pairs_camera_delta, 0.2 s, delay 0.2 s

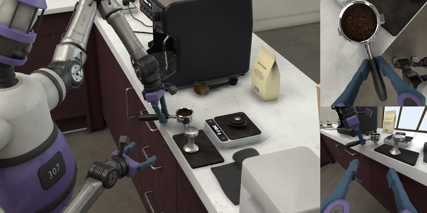R -60 154 1729, 51 -22 83, 79 49 -36, 71. L 14 40 1950, 30 86 41, -30 49 -82, 15. Camera 1067, -2 -86 -51

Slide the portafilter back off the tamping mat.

R: position x=+0 y=+0 z=+0 rotation rx=+0.0 ry=-0.1 rz=-0.1 | L: position x=+10 y=-12 z=+16 rotation rx=+0.8 ry=+14.7 rz=+8.6 grip=-15
